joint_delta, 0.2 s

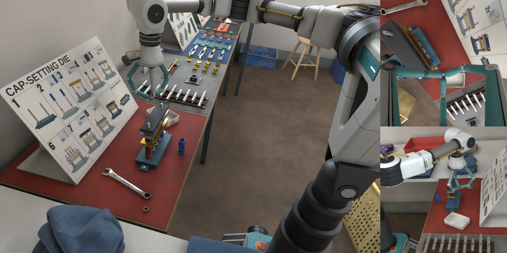R joints 91 36 -87 84 -92 91 -72, 584 -118 122, -1 1 -100, 49 -87 -1, 7, tips 0 -9 166, 9 4 167, -9 4 167. Torso joints 312. Base. Camera 313 574 597, 15 -79 -60, -96 -25 9

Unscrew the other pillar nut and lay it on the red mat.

R449490487446459444783493t500503498i492497496m506495496 B500500500
